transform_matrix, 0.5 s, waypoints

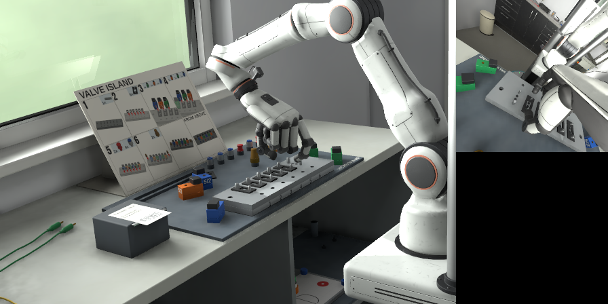R 505 -90 60, -2 -6 -100, -100 -2 2, 33, tips 21 30 159, 22 104 162, 9 64 90, -15 60 80, -32 59 73. Base. Camera -564 1422 656, 61 -74 -29, -78 -62 -8
matrix: 0.025 -0.999 -0.023 0.505 -0.998 -0.024 -0.055 -0.090 0.055 0.024 -0.998 0.060; gripper: 0.033; thumb: 0.021 0.030 0.159; index: 0.022 0.104 0.162; middle: 0.009 0.064 0.090; ring: -0.015 0.060 0.080; little: -0.032 0.059 0.073
base: 0.000 0.000 0.000

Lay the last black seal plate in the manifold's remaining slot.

matrix: 0.024 -0.999 -0.026 0.504 -0.998 -0.023 -0.057 -0.090 0.056 0.027 -0.998 0.088; gripper: 0.032; thumb: 0.021 0.029 0.160; index: 0.023 0.103 0.162; middle: 0.009 0.062 0.104; ring: -0.014 0.058 0.091; little: -0.031 0.056 0.081
